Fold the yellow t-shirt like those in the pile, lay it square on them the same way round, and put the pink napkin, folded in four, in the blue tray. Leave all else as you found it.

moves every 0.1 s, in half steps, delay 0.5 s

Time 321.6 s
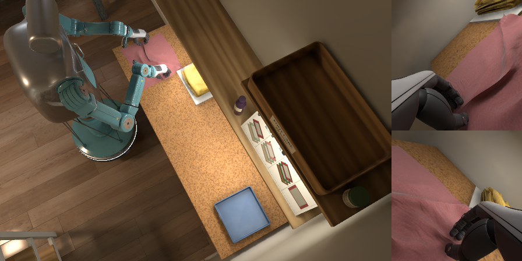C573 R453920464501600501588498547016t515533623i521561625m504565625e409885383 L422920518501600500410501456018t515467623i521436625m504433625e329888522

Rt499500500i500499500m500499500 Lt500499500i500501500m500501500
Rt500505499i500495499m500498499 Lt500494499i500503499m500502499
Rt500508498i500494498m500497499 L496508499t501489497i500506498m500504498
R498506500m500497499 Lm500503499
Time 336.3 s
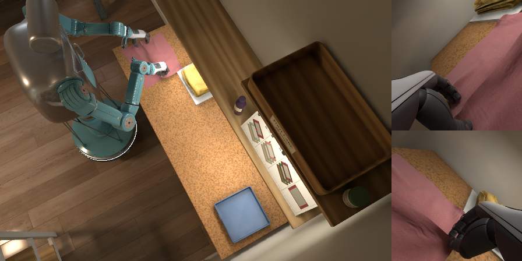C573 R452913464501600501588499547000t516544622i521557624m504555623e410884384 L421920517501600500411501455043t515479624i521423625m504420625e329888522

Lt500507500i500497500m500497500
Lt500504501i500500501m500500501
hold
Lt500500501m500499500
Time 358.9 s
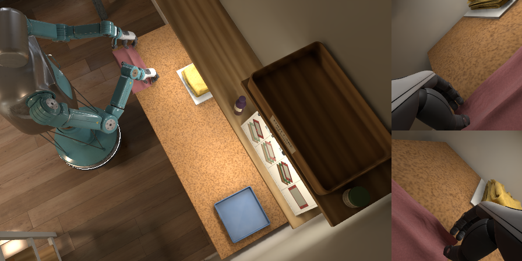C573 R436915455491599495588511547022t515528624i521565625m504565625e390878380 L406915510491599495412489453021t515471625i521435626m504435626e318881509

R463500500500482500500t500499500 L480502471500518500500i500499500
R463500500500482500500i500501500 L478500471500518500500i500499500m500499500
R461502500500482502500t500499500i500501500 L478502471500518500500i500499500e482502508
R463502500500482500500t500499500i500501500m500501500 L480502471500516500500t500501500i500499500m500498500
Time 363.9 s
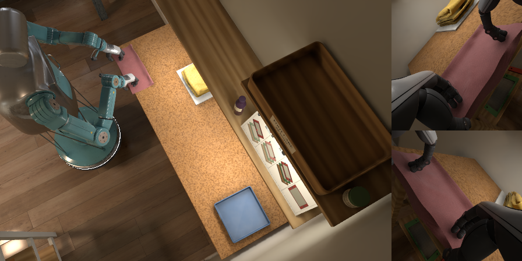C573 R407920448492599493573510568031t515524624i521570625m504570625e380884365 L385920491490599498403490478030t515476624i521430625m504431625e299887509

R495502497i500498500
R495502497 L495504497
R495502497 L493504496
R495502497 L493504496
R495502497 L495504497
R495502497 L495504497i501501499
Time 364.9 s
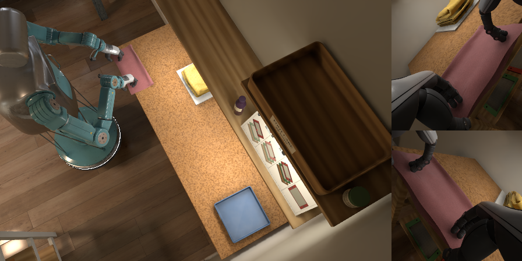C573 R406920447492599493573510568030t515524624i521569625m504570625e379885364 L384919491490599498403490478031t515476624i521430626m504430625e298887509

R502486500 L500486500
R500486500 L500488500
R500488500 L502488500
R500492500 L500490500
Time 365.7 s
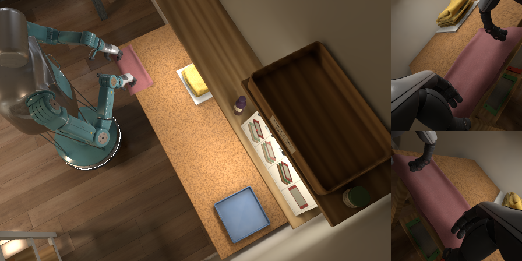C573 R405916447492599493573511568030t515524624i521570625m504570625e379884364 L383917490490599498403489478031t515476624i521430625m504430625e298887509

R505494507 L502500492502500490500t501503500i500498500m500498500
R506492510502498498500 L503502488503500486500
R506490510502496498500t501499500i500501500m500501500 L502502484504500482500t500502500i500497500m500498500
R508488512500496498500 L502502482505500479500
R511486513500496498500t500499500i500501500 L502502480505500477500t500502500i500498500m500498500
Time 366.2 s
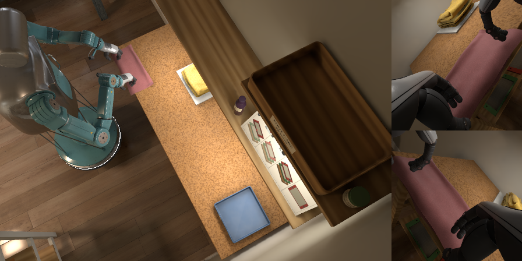C573 R405915447492599493573511568030t515524624i521570625m504570625e380884364 L383915490490599498403489478031t515476624i521430625m504430625e299887509

R511486515502494498500t500499500 L502502480505500477500
R511484517502494498500t500499500i500501500m500501500 L503502478506500475500t500503500i500498500m500498500
R510484519502494498500t500499500e518490512 L503504478506500473500m500498500
R510486519502494498500t500499500i500501500 L503504478506500473500t500503500i500498500m500498500
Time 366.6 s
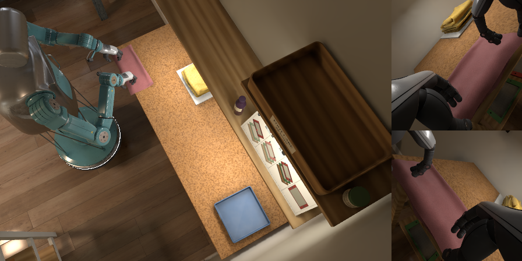C573 R406914449493600494571510570032t515523624i521571625m504571625e381884365 L384915488499600500403499478036t515479624i521428625m504428625e295888508

R513488517502494498500t500499500 L503504478506500473500m500498500
R513490517502494498500t500499500i500501500m500501500 L503504478506500473500t500502500i500498500m500498500
R512490519500496498500t500499500 L502504480506500473500
R510494519500496498500t500499500i500501500 L502504480506500475500t500502500i500498500m500498500e470502477
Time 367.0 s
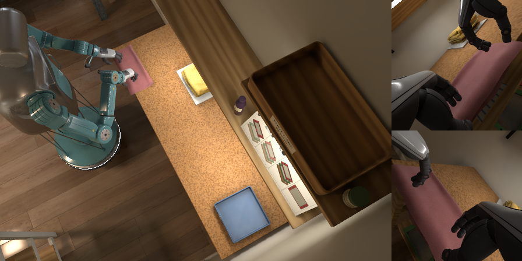C573 R409911452494600494569508572034t515522624i521572625m504571625e383883368 L385916484516599504404517478039t515480624i521426625m504426625e288889504

R510496521502494498500t500499500 L502508484506500475500
R511500523502494498500t500499500i500501500m500501500 L501508486506500475500t500502500i500498500m500498500
R511502525502496498500t500499500 L501510488506500475500
R510502527502496498500t500499500 L501512488506500473500t500502500i500498500m500498500
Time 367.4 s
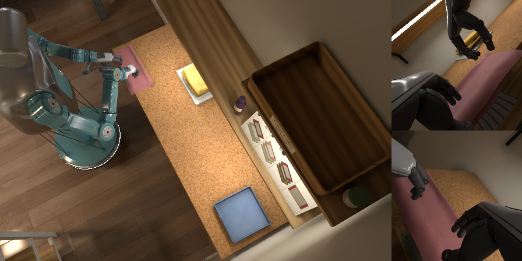C573 R411908456496600496566506575036t515522624i521573625m504572625e386881371 L386916480535593508409536479044t515483624i521424625m504423625e280891499

R512502529502496498500t500499500 L500514490506500473500m500499500
R512502529502494498500t500499500i500501500m501501500 L501516488506500473500t500502500i500498500m500498500e486500462
R512502531 L501518488506500475500m500499500
R512504531500496498500t500498500i500501500m500501500 L501516488506500475500t500502500i500498500m500498500
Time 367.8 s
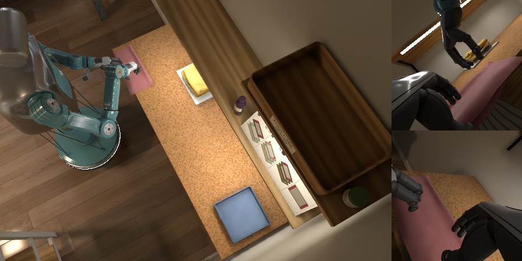C573 R413907460497600496563505578038t515521624i521573626m504573625e388880374 L388917476552585512418553481048t515485624i521422625m504421625e274891493

R510504531500496498500m500501500 L503514488506500475500m500499500
R510504531502496498500i500501500 L502514490506500475500t500502500m500498500
R508506528502496498500 L502512492505500477500i500499500m500499500
R508504528502496498500i500501500m500501500 L502510490504500480500t500502500i500498500m500498500
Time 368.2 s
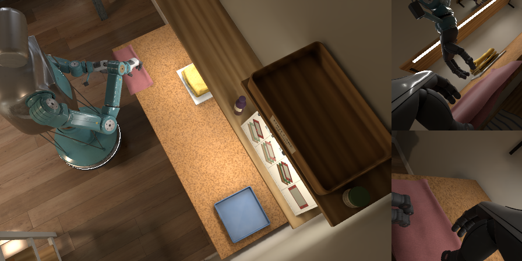C573 R416907466498600498560503580039t515520624i521574626m504574625e389879379 L388920474567572516430569484051t515486624i521420625m504420625e269891483

R507504526 L504510491503500484500m500499500
R505504524500498500500 L506510491503500488500
R505506522 L509506496
R504510519 L513504499
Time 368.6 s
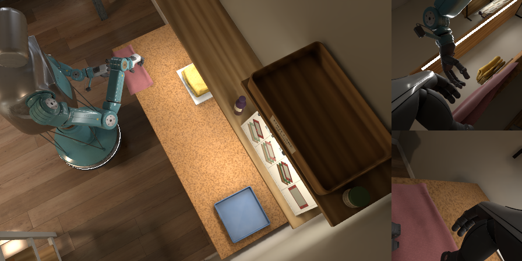C573 R418908473499600498558502582042t515518624i521575626m504575625e390877384 L389923471579558518443581487055t515488624i521418625m504418625e274892487

R500512516 L518502504500500500500
R500514516 L519502506
R500514518 L521502509
R498512516 L521502509
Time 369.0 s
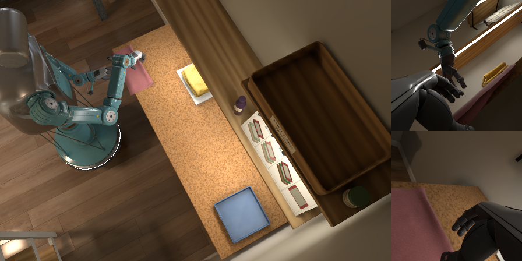C573 R419909478499600499556501583043t515518624i521576626m504576625e390876389 L390924470586548520454588489058t515490624i521417625m504417625e279893489

R499510512 L517502506
R500508508 L514502503
L507502504
hold
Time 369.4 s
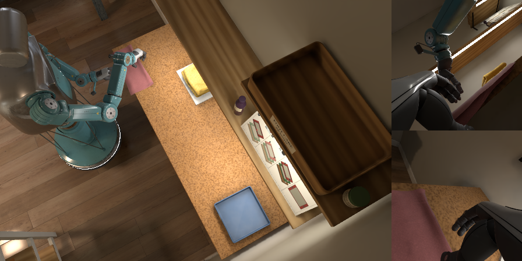C573 R420912482499600499556501583043t515518624i521576626m504576625e390875393 L393925470586547520454588490058t515490624i521417625m504417625e283893489

R500500500
hold
Lt500499500i500501500
L500498500
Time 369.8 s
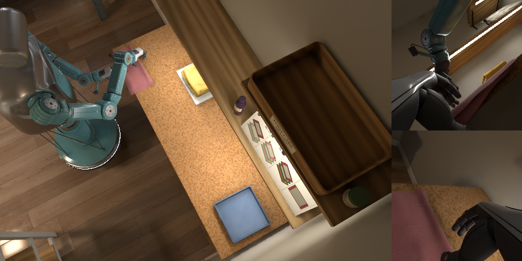C573 R420914485499600499556501583043t515518624i521576626m504576625e389875395 L397925471586547520454588490058t515490624i521417625m504417625e286893489

L500494498
L500492498m500501500
L498490500m500501500
L498490500t501496500i500503500m500502500
L496492499t500498500m500502500
L495492497t501497500
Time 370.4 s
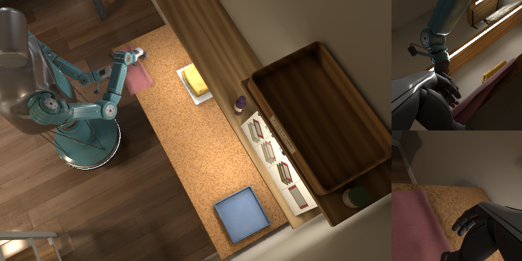C573 R420914485499600499556501583043t515518624i521576626m504576625e389875395 L397925472586547520454588490057t515489624i521417625m504417625e286893489

L495492497t500492499i500505500m500503499
L495492497t500499500i500501500m500501500
L495492497t500495500i500504500m500502500
L495492497t500502500i500499500
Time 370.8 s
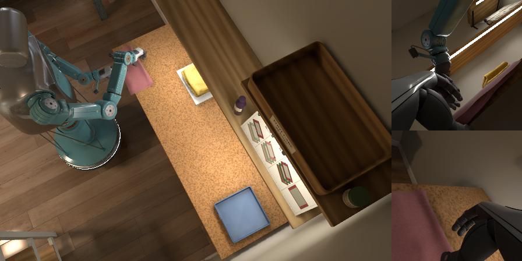C573 R420914485499600499556501583043t515518624i521576626m504576625e389875395 L397923471586547520454588490054t515488624i521419625m504418625e285893489

L495494497t500500501i500501500m500502500
L494492499t500501500m500502500
L494492499t500499500i500501500m500502500
L494494499t500496499i500502500m500501500
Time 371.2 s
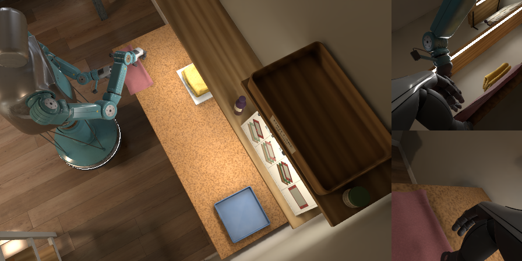C573 R420914485499600499556501583043t515518624i521576626m504576625e389875395 L396922471586547520454588490047t515483624i521422625m504420625e283893489

L496494499t500498500m500502500e491500494
L500492500t500497500m500501500
L502492500t500493500i500504500m500503500
L502494500t500501500i500499500m500500501
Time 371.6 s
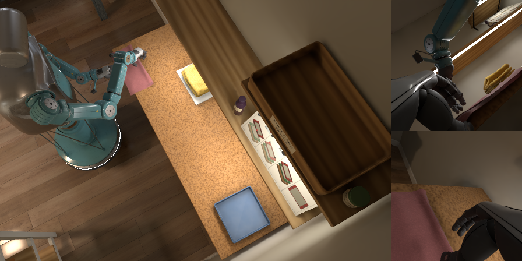C573 R420914485499600499556501583043t515518624i521576626m504576625e389875395 L395920470586547520454588490046t515484625i521423625m504422625e282893489

L504494501t500496499i500503500m500502500
L503496503t500501500m500502500
L505498503t500497500i500501500m500501499
L505498503t500493499i500503499m500502499
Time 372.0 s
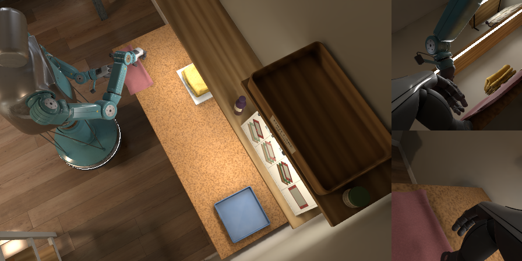C573 R420914485499600499556501583043t515518624i521576626m504576625e389875395 L394918470586547520454588490041t515481624i521425625m504424625e280893488

L505498503t500501500i500500501m500501500
L503498503t500498500i500502500m500502500
L503500503t500502501i500500501
Lt500499500i500502500m500501500
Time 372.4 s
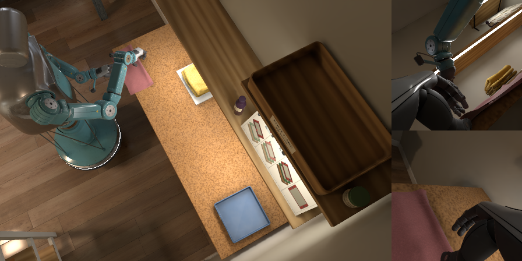C573 R420914485499600499556501583043t515518624i521576626m504576625e389875395 L395917470586547520454588490036t515478624i521427625m504426625e280893488

Lt500493499i500505499m500502500
Lt500499500i500501500m500500501
Lt500502500m500502500
Lm500501500
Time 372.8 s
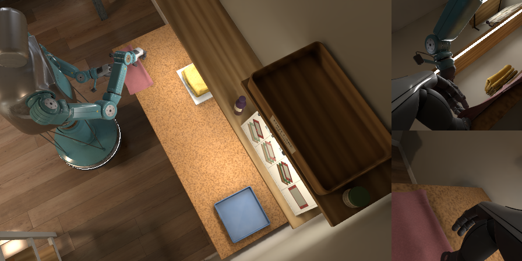C573 R420914485499600499556501583043t515518624i521576626m504576625e389875395 L396917471586547520454588490033t515476624i521429625m504428625e281893488

hold
hold
hold
R500502500 L500502500i500501500
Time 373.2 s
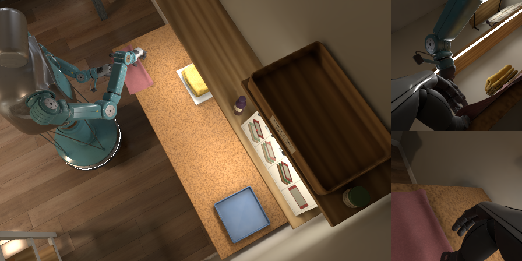C573 R420914485499600499556501583043t515518624i521576626m504576625e389875395 L396917471586547520454588490027t515473624i521431625m504429625e281893489

R500506502 L498504500t500495499i500504499m500501499
R498508502 L498504500t500499500i500503500m500502500
R498510500 L498506500t500496500i500505500m500504500
R498510500 L498506500t500498501
R500512500 L498506500i500505500m500504500
R498512502 L498506500t500497500i500504500m500504500
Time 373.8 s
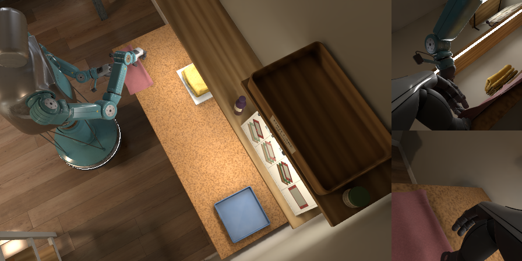C573 R420914485499600499556501583043t515518624i521576626m504576625e389875395 L396917471586547520454588490031t515476624i521430625m504430625e281893489

R498510502 L498506500t500495500i500505500m500504500
R500510500 L498504500m500504500
R500510500 L498504500t500496500i500505500m500504500
R500510500 L498506500t500496500m500504500
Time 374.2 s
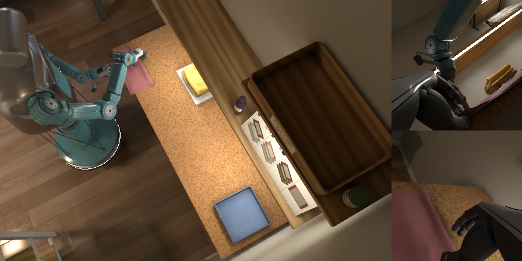C573 R419916485500600499556501583043t515518624i521576626m504576625e388875395 L395918471586547520454588490024t515473624i521435625m504433625e281893489

R500508500 L498506500t500496500i500505500m500504500
R500506500 L498506500t500496500i500506500m500505500
R500506500t500501500i500498500m500498500 L498504502t500496500i500506500m500505500
R498504498t501504500i500497500m500499500 Lt499495500i500506499m500505500
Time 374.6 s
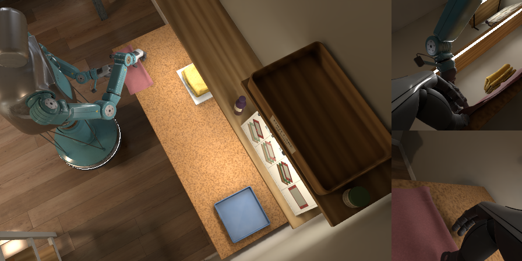C573 R419918485499600499556501583043t515518624i521576626m504576625e387876396 L395919471586547520454588490015t515469624i521440625m504438625e281893489

Rt501508499i500495499m500498499 Li500506498m500505500
R497504495t501513498i500491498m500496499 Lt500495500m500505500
R497504495 Lt500493500m500505500
R497504495t501512498i500492499m500496500 Li500504499m500505500
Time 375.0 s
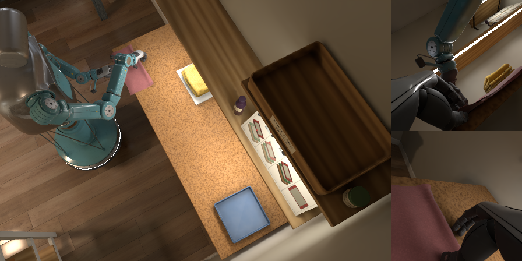C573 R419920485499600499556501583043t515518624i521576626m504576625e387876396 L395921471586547520454588490005t516465624i521445626m504443625e282893489

R499502496t501511498i500494500m500496500 Lt501490497i499505499m500503499
R499502496t501510498i500494499m500496499 Lt502483494i498510497m500506497
R499502496t500508498i500495499m500495499 Lt502478491i498514494m500508495
R497502495t500505499i500495499m500495500
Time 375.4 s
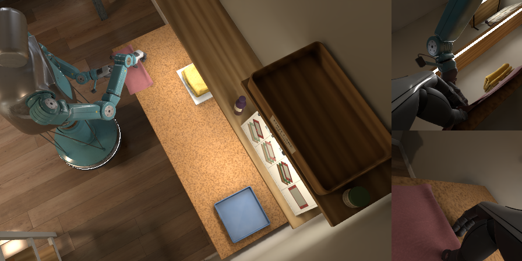C573 R419920485499600499556501583035t515523624i521572625m504574624e387876395 L394921471586547520454588490000t515463625i521449625m504448626e282893489

R497500495t500504499m500496500 Lt503479492m501507496
R497500495i500496500m500497500 L500502500
Rt500503500i499496500m500497500
R498500498t500503500m500497500 Li497512495
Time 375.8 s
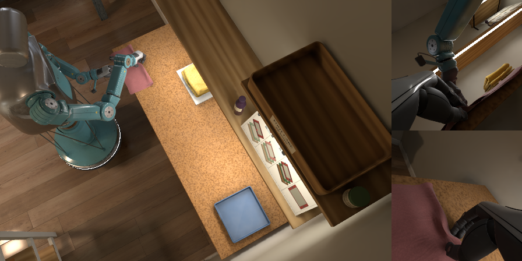C573 R418921484499600499556501583015t516536622i521563624m504569624e387877394 L394921471586547520454588490000t514462626i521449626m504449626e282893489

R497502497502500498500t500503500i500496499m500497500
R497502495505500497500t500504499i500495499m500496500
R497502495t500504499
R497502495502500498500t500505499i500495499 L500500500
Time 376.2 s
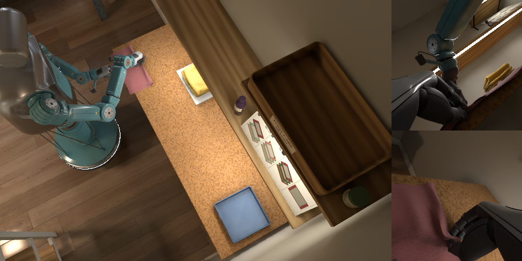C573 R418921483500600499556501583006t516541620i521559623m504564624e386877393 L394921471586547520454588490000t514460625i523450626m504450626e282893489

R497502495505500497500i500494498m500497499
R497502495t500506498i500493498
R497502495502500498500m500497499
R497502497504500499500
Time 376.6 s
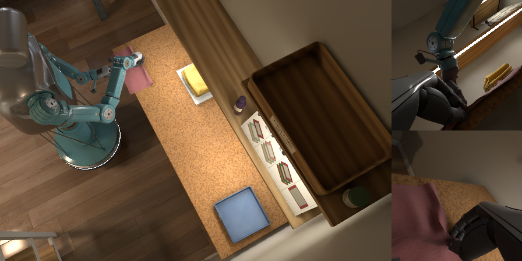C573 R417921483501600501556499583001t517542621i521557624m504560624e386878392 L394921471586547520454588490000t513460625i520450626m504450626e282893489

R497502497505500497500t500506498
hold
Rm500498500
Rt500507498
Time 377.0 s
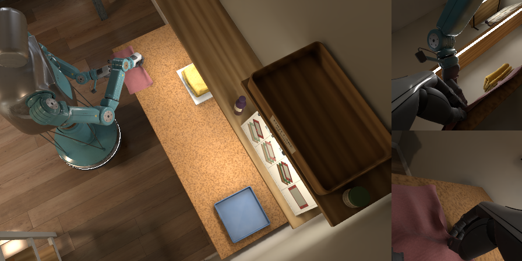C573 R417921482502600504556496583000t517543621i521557624m504559624e385879389 L394921471586547520454588490000t513460625i520449626m504450626e282893489

Ri499492497m500497499
hold
Ri499491497
Rt500507497
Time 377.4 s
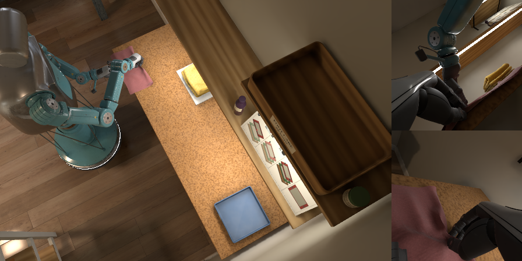C573 R417921481504600506556493583000t517543622i521557625m504558624e384880388 L394921471586547520454588490000t513460625i520449626m504450626e282893489

R500500500 L500496500
R502496500 L502492500
R504490501498500502500 L502488502500500502500
R505484503 L502484502
R505480503498500502500 L502480500499502504500
R503478503 L502478500
R505476503498500502500 L502478500499500504500
R505476503 L502478500
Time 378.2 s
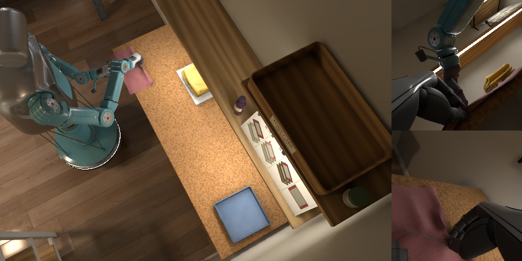C573 R417920481504600506556493583000t517543622i520557625m504557624e384880388 L395920471586547520454588490000t513460625i520450626m504450626e281893489

R505478503498500502500 L504478501500500502500
R505478503 L502478500499500504500
R505480503498500502500 L502480500
R503482503 L502482500500500502500e489500483
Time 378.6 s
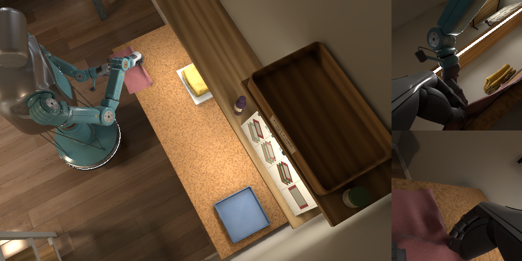C573 R418916482503600504556495583000t517542622i520557625m504557624e386879389 L395916471585549519452587489000t513460625i520450626m504450626e279893489

R503486503 L502486500500500502500
R504488501500500502500 L502490500
L500494500
hold
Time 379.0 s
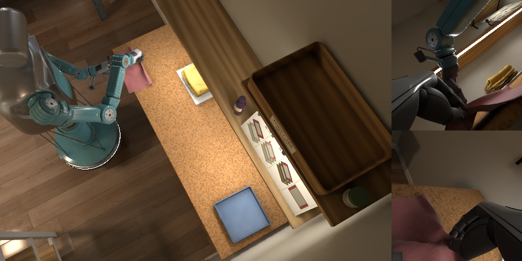C573 R419912482502600503556497583000t517542622i520557625m504557624e388877391 L395912471584551519450586489000t513460625i520450626m504450626e277893487

hold
hold
R500496500 L500494500
R500488500 L502488500500500502500e499500504
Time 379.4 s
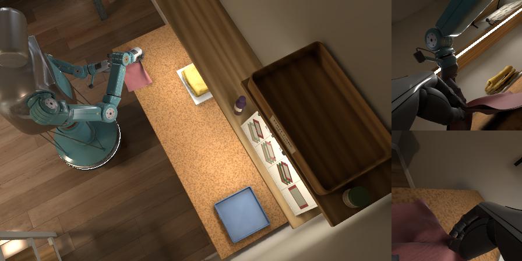C573 R420908483501600502556498583000t517542622i520557625m504557624e389876392 L396909471583553519448585489000t513460625i520450626m504450626e276893484

R502482500 L500482502e500500508
R502478500498502500500 L500480502500502502500e498498508
R502476500 L500476500500502502500e497498503
R502472500500502500500 L500472500e499500504
R502472500500504502500 L500470500500502502500e500500510
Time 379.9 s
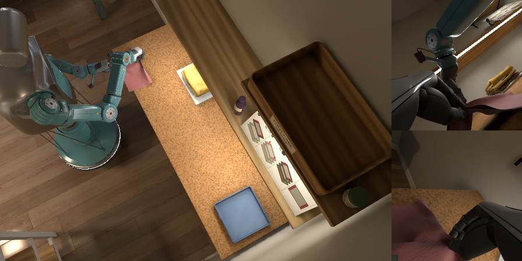C573 R420908483501600502556498583000t517542622i520557625m504557624e389875392 L396908471583553519449585489000t513460625i520450626m504450626e275893484

R502470500 L502468500499502504500e501500506
R502468500498502500500 L502468500499502504500
R502468500498502500500 L500470500500502502500
R502470500500504502500 L500470502500502502500
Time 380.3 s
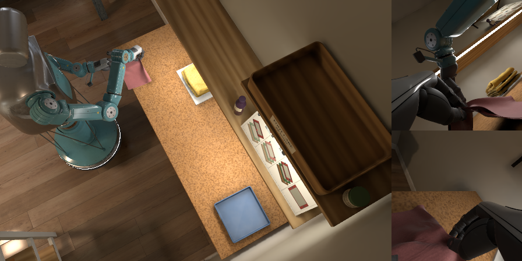C573 R420904483501600501557499582000t517542622i520557625m504557624e391874393 L396904472582554518447584489000t513460625i520449626m504450626e275892485

R502472500e511486505 L500472502500502502500
R502474500500502500500 L502472502499502504500e505500503
R504474499500504498500 L502474502499502504500e505500503
R506472499 L503472503499504504500e510500512
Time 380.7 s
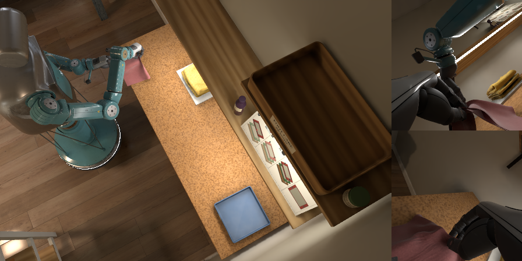C573 R420897483500600500558499581000t517542622i520557625m504557624e392872395 L396897472581556517445583489000t513460625i520449626m504450626e275892486

R507472497500504500500 L503472503e513500523
R507474497500504500500t500508497 L503472503499504504500e516498528
R507472497502504498500 L503472505499504504500e520498531
R507470497502504498500 L503472505499504504500e520496531
